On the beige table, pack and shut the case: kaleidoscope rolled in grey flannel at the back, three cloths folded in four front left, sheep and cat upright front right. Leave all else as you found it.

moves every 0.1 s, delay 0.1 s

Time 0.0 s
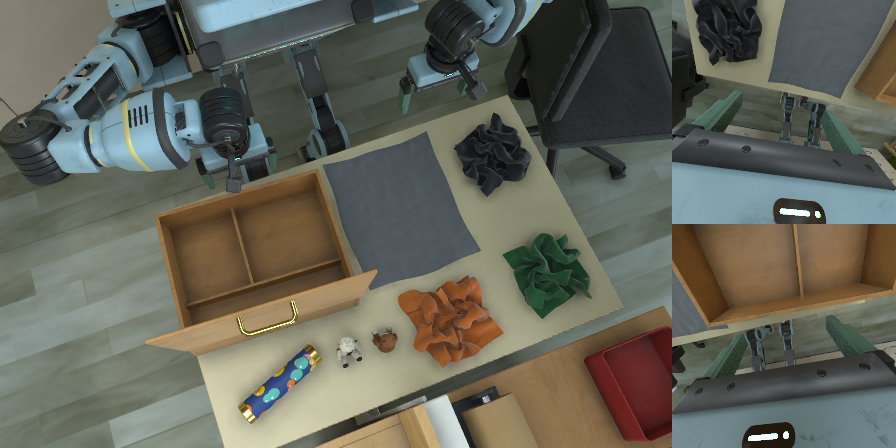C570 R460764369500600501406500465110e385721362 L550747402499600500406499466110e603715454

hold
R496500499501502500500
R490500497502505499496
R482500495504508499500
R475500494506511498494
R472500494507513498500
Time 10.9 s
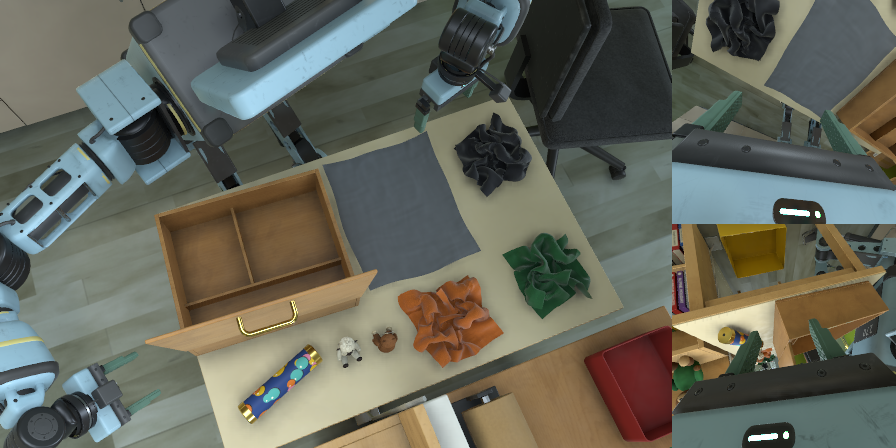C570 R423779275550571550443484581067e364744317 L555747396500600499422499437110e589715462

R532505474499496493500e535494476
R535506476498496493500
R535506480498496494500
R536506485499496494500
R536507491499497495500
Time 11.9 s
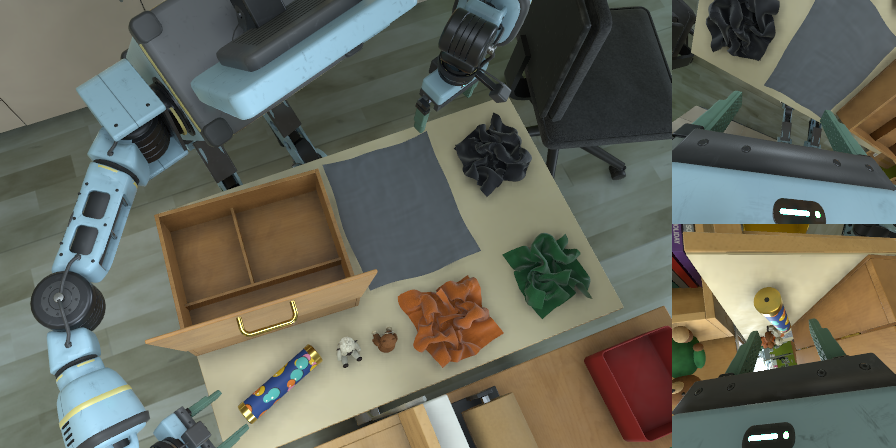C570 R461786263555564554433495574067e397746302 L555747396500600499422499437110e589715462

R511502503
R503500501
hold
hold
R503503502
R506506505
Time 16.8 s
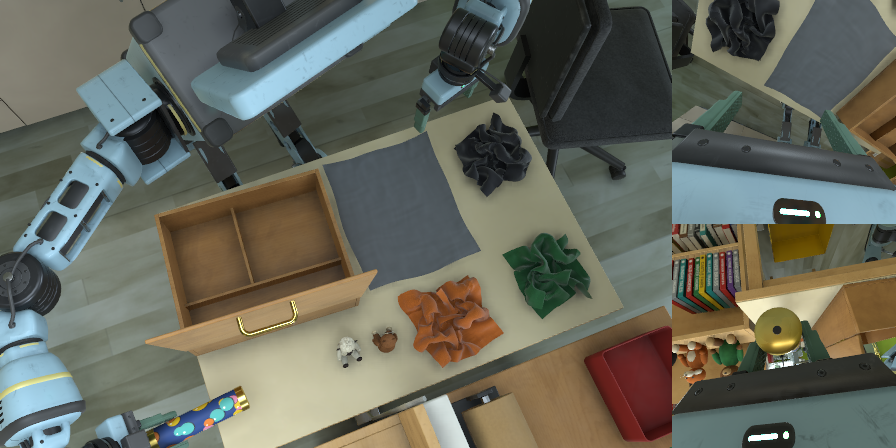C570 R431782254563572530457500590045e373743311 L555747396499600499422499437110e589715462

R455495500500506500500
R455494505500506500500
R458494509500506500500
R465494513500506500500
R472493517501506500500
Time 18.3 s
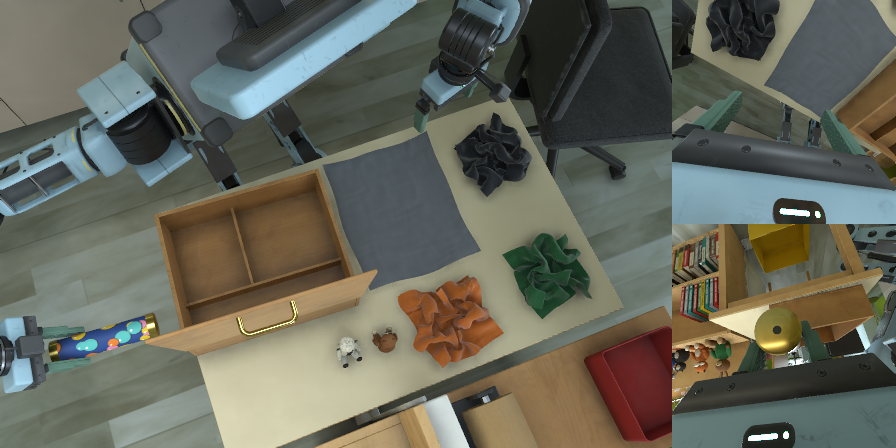C570 R395767293565572523467500594045e338753350 L555747396500600499422499437110e589715462

R511493518500498500500e498505506
R515493517e499506504
R519493518500499500500
R523494519500499500500
R528495520500499500500
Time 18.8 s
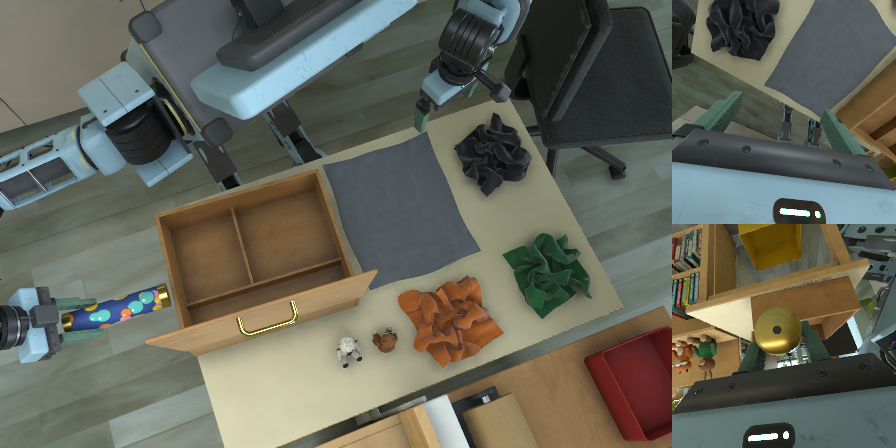C570 R403764303564573524465500594045e337755352 L555747396500600499422499437110e589715462

R531494520500499500500
R535494520500499500500e503499493
R538495521500499500500e504498490
R541496521500499500500e506495486
R544497521500499500500e509492481
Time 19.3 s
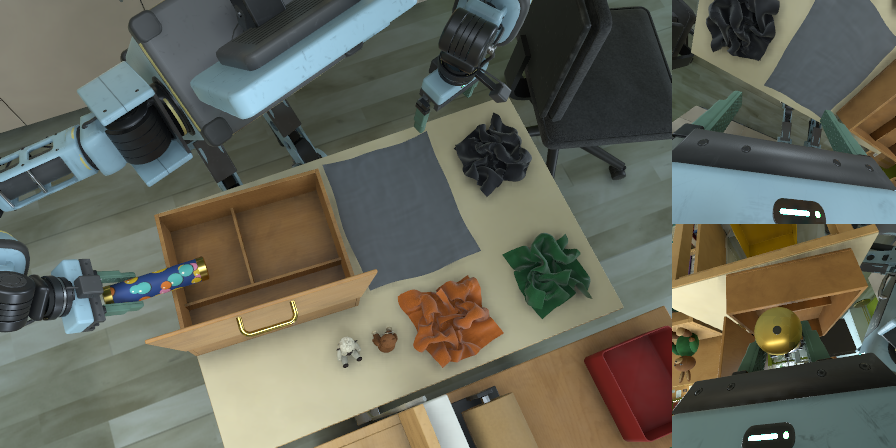C570 R421761314563574525463500593045e338753348 L555747396500600499422499437110e589715462

R547497520500499500500e513490475
R548497519500499500500
R541498516500499500500
R529499511
R515499505
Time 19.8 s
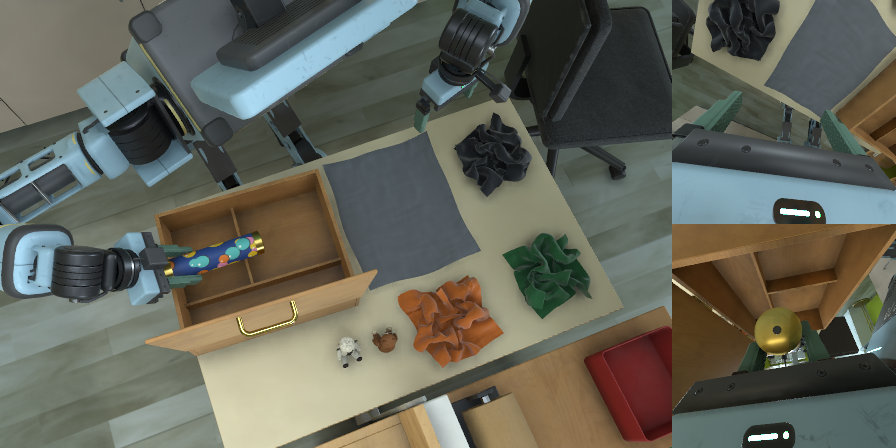C570 R445760325561575526461500592045e346747335 L555747396500600499422499437110e589715462

hold
hold
hold
hold
hold
R501500499 B500501499
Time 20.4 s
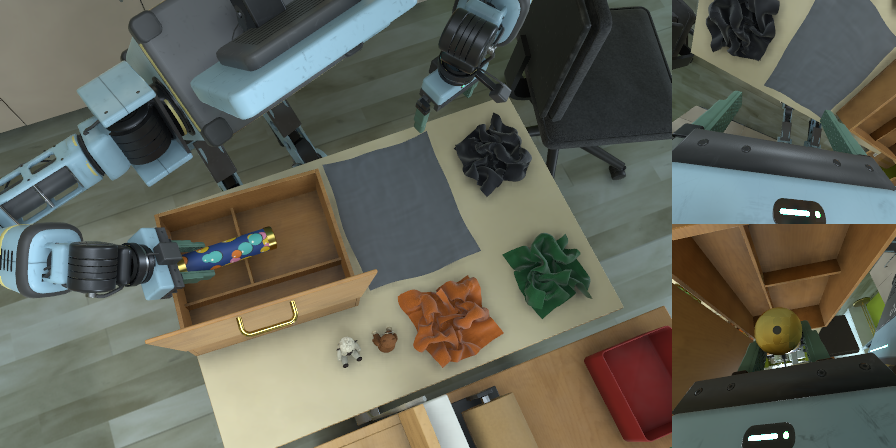C570 R447760325562574526461500592045e346747335 L555747396500600499422499437110e589715462

R501500497500499500500 B499502498
R501500497 B498503497
R501499497 B498504496
R501499495500499500500 B498505495
R502500493 B497507494
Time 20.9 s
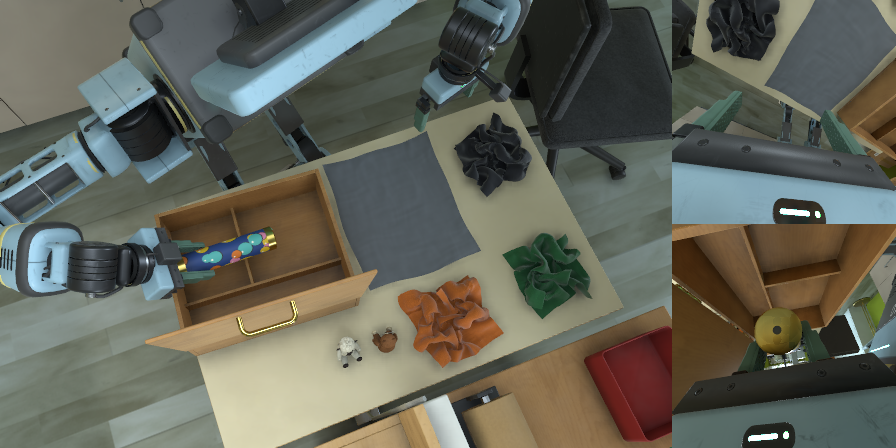C570 R447760325562574526461500592045e347746336 L555747397500600499422499438110e590715462

R503500493500498500500 B497508493
R503499493 B497508492
R502499491500498499500 B496509491
R502500490500498499500 B496510491
R503500490500498500500 B495511490
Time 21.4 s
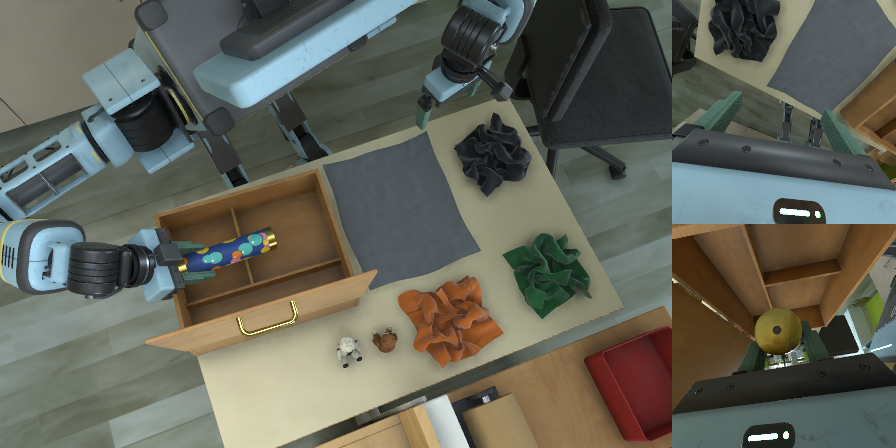C570 R447760325562574526461500592045e348745341 L556747398500600499420499441110e593715462

R504500489500498500500 B495511489
R504499488500498500500 B495512488
R503499487500498500500 B495513488
R504500487500497500500 B494514487
R504500488500497500500 B494514487
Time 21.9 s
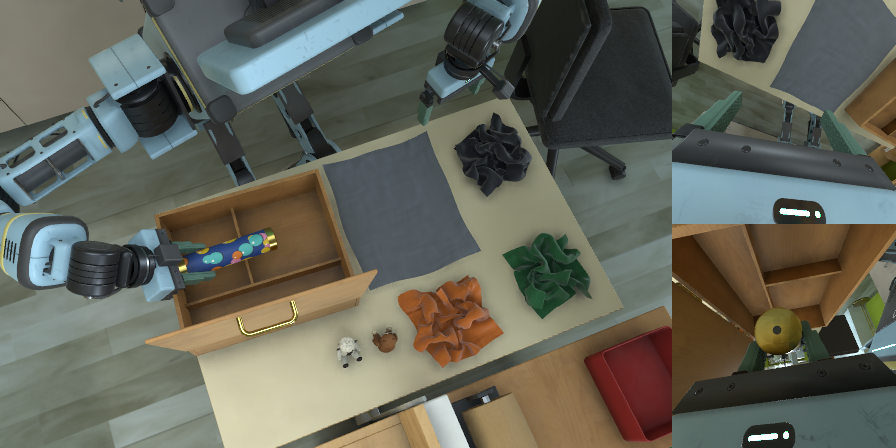C570 R448760325561574527461500592045e351744347 L558747400499600499417499444110e598715462

R504500486500498500500 B494514486
R504499485500498500500 B494514486
R504499485500497500500 B493515486
R504499486499497499500 B493515486
R505500486499497499500 B494516485
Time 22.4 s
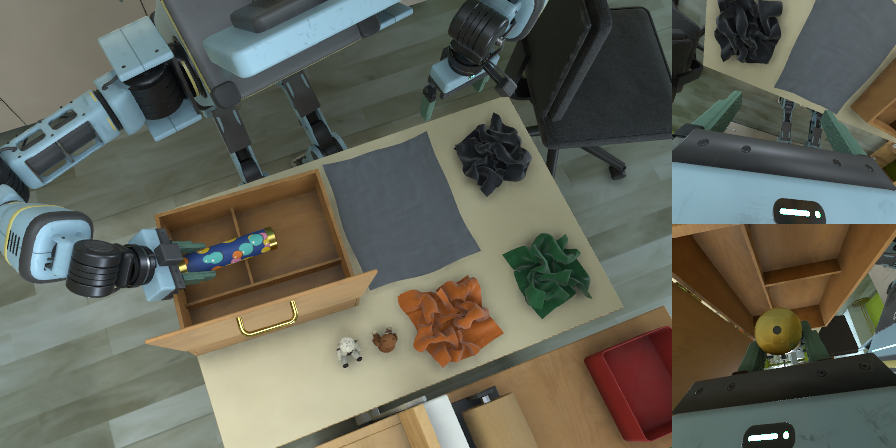C570 R447760325562574526461500592045e355742355 L560747402499600499414499449110e603715462

R505500485500497500500 B494516485
R505500484500497500500 B494515485
R504499485500497500500 B493515485
R503499486500497500500 B493515486
R504500486500498500500 B494515486
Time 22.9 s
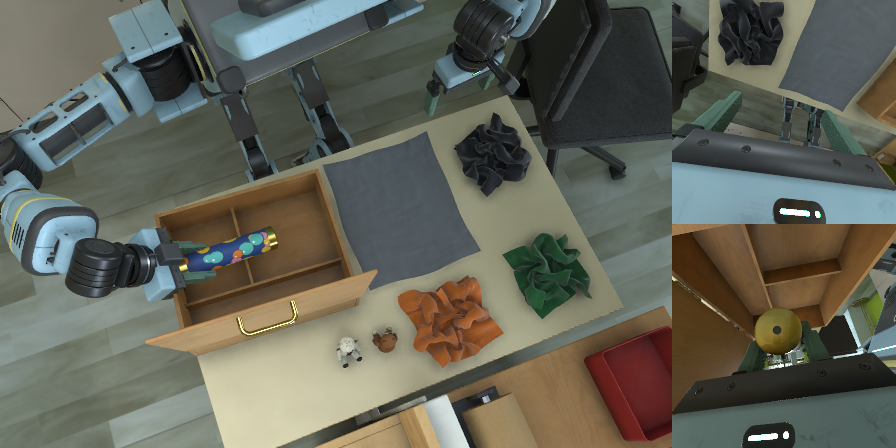C570 R447760325561574527460500592045e361740362 L562747404499600499411499454110e608715461

R505500485500498500500e511495490 B494515486
R505500485500497500500e511495490 B494514486
R503499487500497500500e511495490 B494514487
R503499488500498500500 B494513487
R504499487500498500500 B494513488
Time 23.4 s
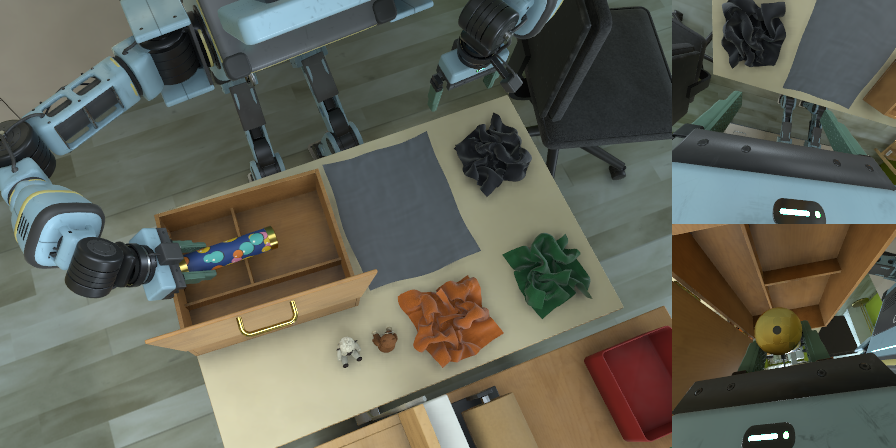C570 R447760325561574526461500592045e367738368 L564747405499600499409499459110e613715460

R504500488500498500500 B495512488
R503500489500498499500 B495512489
R503500489500498499500 B496511490
R503500491500498500500 B496510491
R503500491500498500500 B496509491
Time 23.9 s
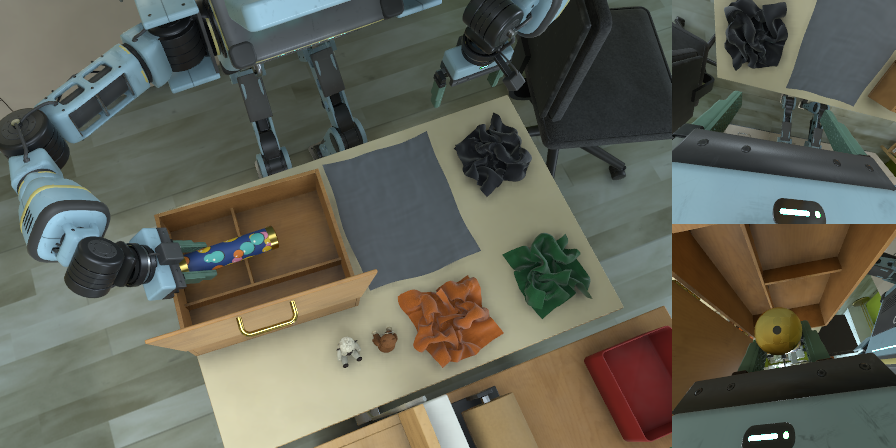C570 R448760325562574526461500592045e373737373 L566747407499600499407499462110e617715460

R501500492 B496508492
R501499494500499500500 B497507493
R501500494 B498506494
R502500495500499500500 B498505495
R502500495500499500500 B498504496
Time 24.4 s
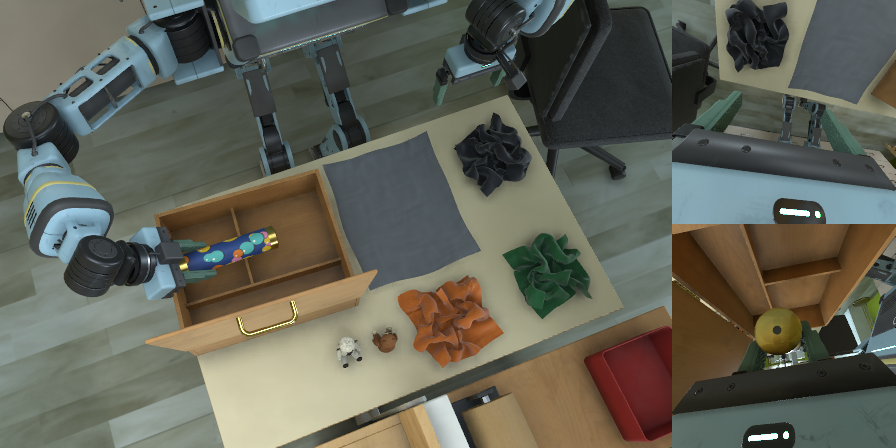C570 R448760325562574526461500592045e376737376 L567747407499600500406499465110e620715459

R501500497500499500500 B498503497
hold
R500500499 B500501499
hold
hold
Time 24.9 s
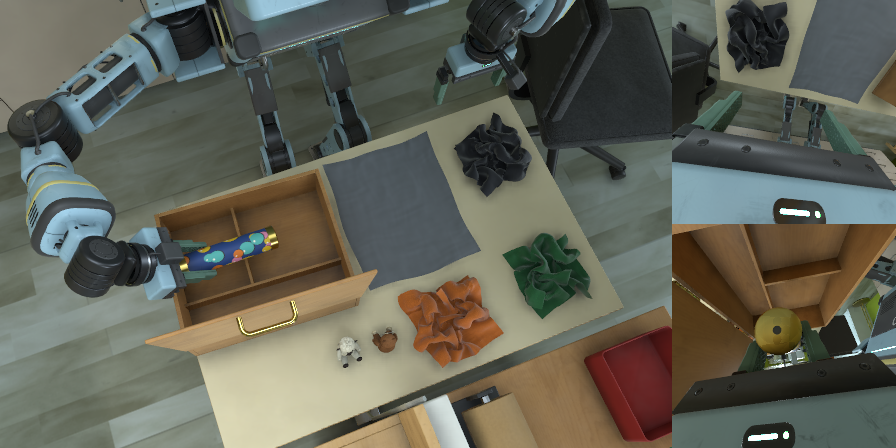C570 R448760325561574526461500592045e378737376 L567747407499600500406499465110e620715459

hold
hold
R508500504
R518500508
R528500513500501501500
R534500517499501502500
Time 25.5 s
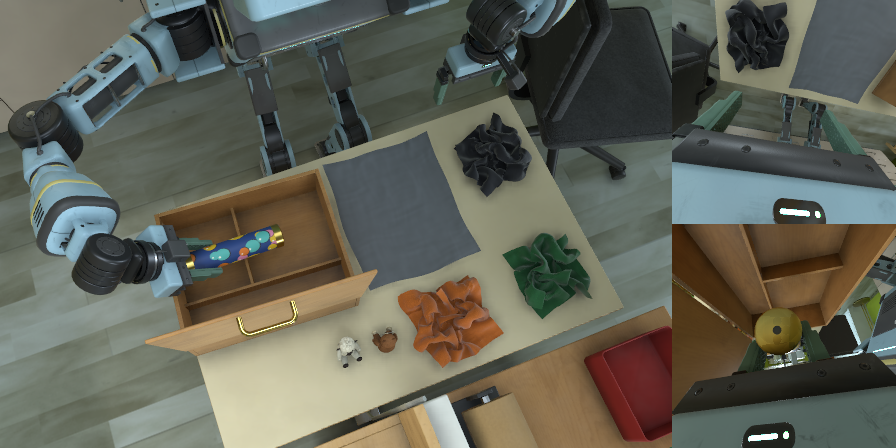C570 R453760328561575526461500592045e378737375 L567747407499600500406499465110e620715459

R537499518499501501500
R537499517499501501500e508495495
R537500517500501501500e511494493
R537500517500501501500e513494492
R537500517500502501500e515494491
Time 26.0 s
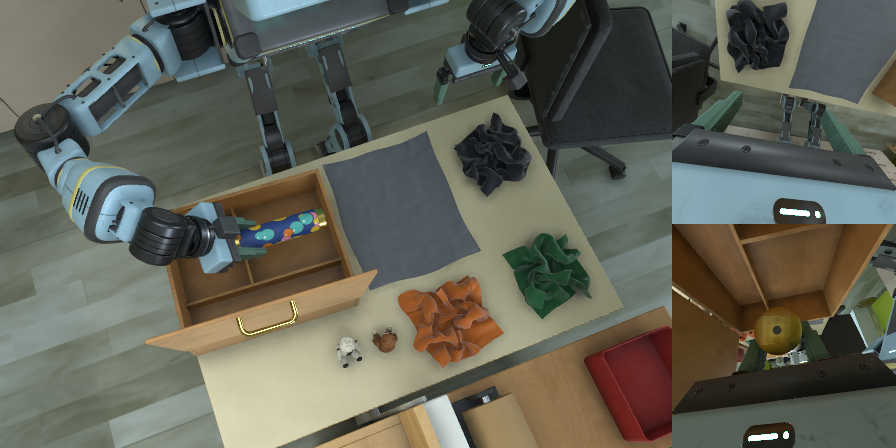C570 R473760338559577524463500593045e384734372 L567747407499600500406499465110e620715459

R537500516499502501500e516494491
R536500516499501501500e519493490
R537500515e521492490
R538501515499501502500
R540504515499501503500
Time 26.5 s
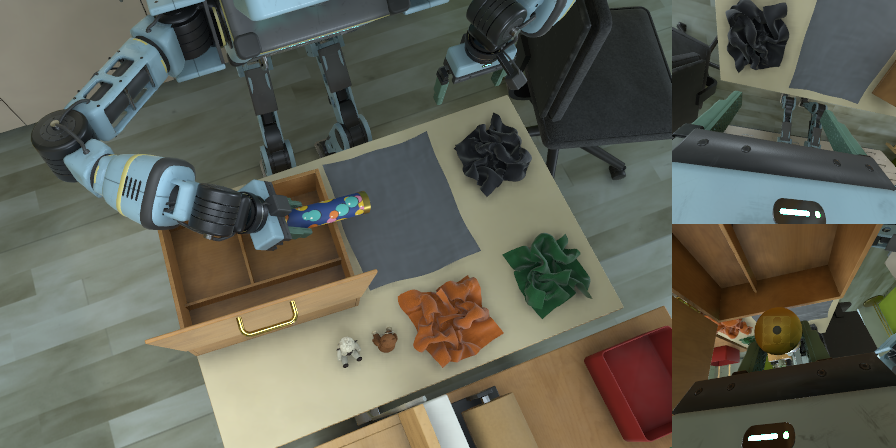C570 R494760347558579521465500594045e396730366 L567747407499600500406499465110e620715459

R544506516499500502500
R546510517499500502500
R546513518499500503500e540491491
R544514517499500502500
R541516516499500502500
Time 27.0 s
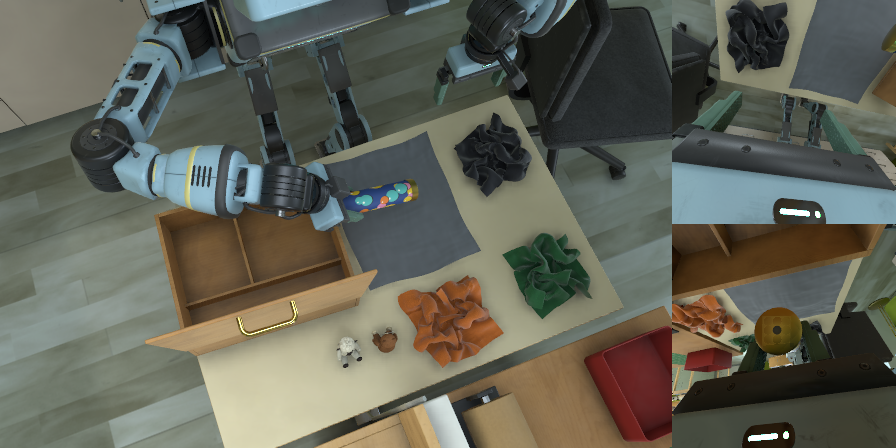C570 R518765356553582520465500594045e417726361 L567747407499600500406499465110e620716459

R536519513499500502500
R529521510499500502500
R522523508499500503500
R512526505
R504529501499500502500e508509498
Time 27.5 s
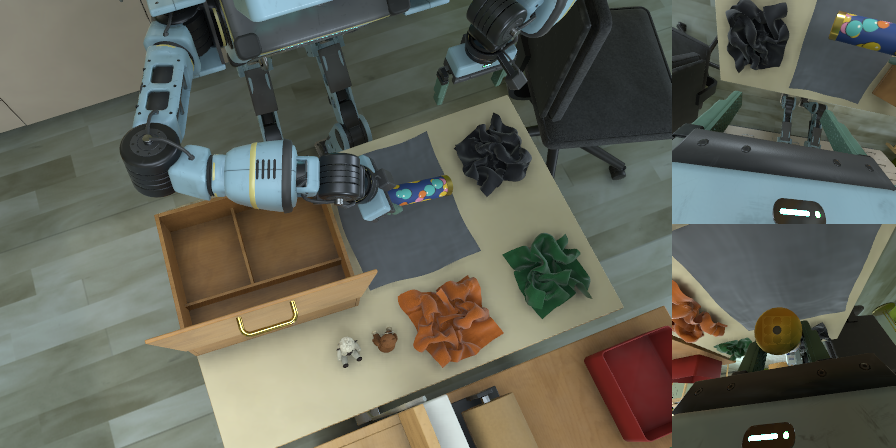C570 R535777363549585518465500594045e432729359 L567747407499600500406499465110e620715459

R500528500e503506499
R499524500e502508499 Le500501499
R498518499
R497512498500500500500
R496511499
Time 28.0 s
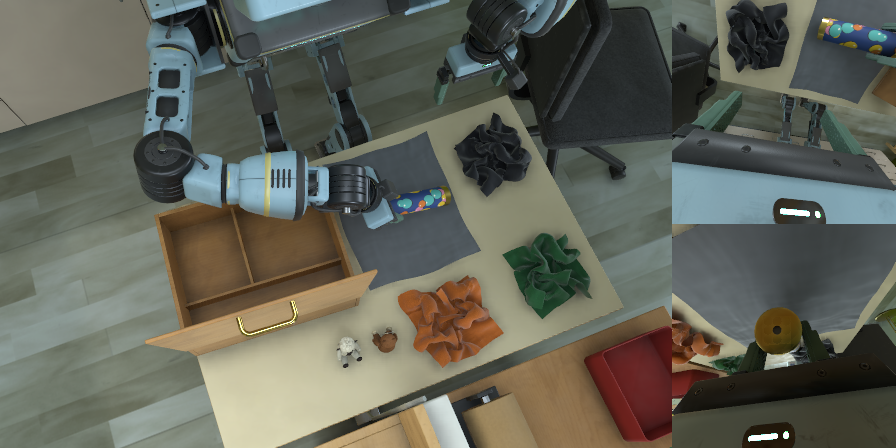C570 R535790362547586517465500594045e433733359 L567747407499600499406499465110e620716459

R495510499
R495511499
R496511498
R497510498
R497510499
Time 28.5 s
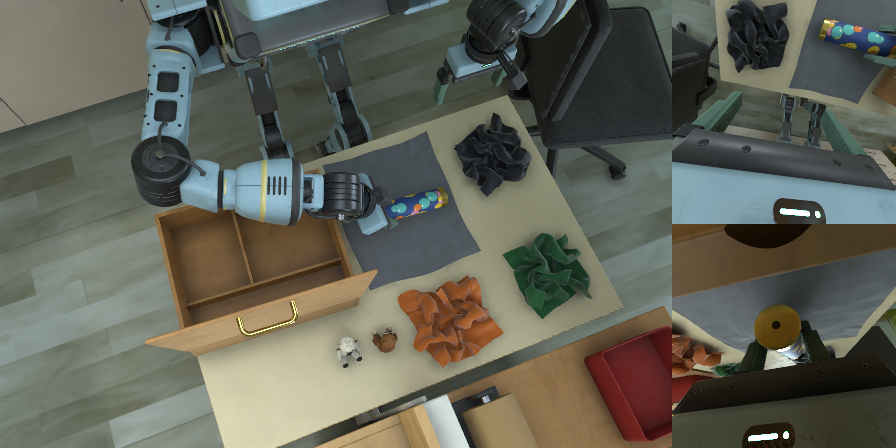C570 R533795362548586518465500594045e431736358 L567747407499600499406499465110e620716459

R497509499
R498508499
R498507499
R499506499
hold
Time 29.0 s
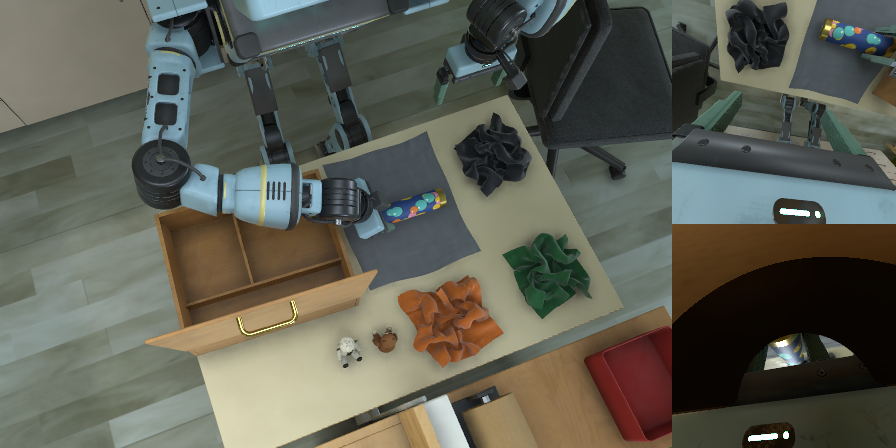C570 R531800361548586518465500594045e430739358 L567747407499600500406499465110e620716459

R500501500
hold
hold
R500500500500500501510
hold
hold
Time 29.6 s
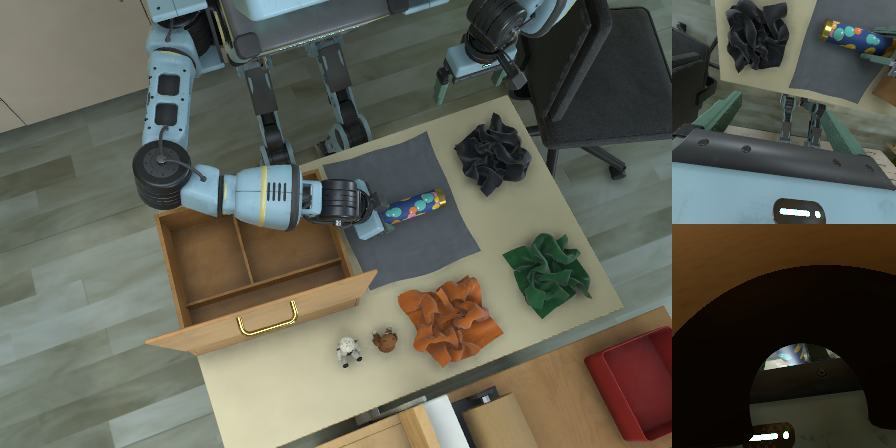C570 R531800361547587518465500594052e431739358 L567747407499600500406499465110e620716459

hold
R500500500500500500506
hold
hold
hold
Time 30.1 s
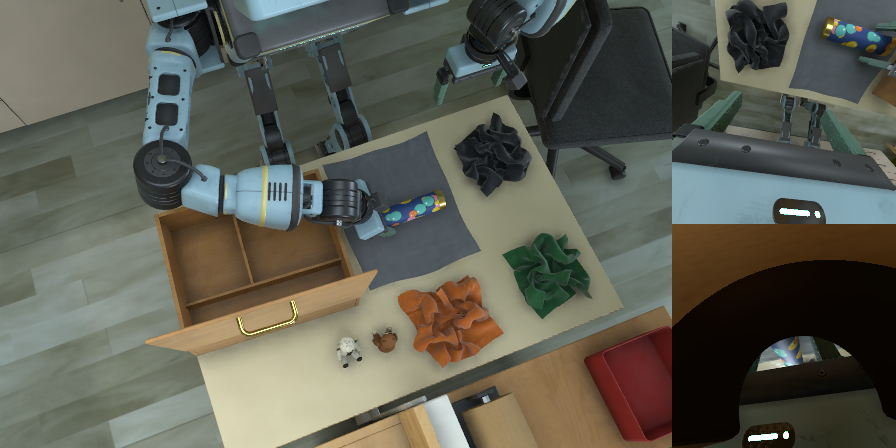C570 R531800361547587518465500594060e431738358 L567747407499600500406499465110e620716459

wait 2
R499496500 L500502497500503500500
R499491500 L500504494500507500493
R498486499 L501506490500511500500
R497484499 L501508487500515500496
R497483498e496487501 L501509485500516500500
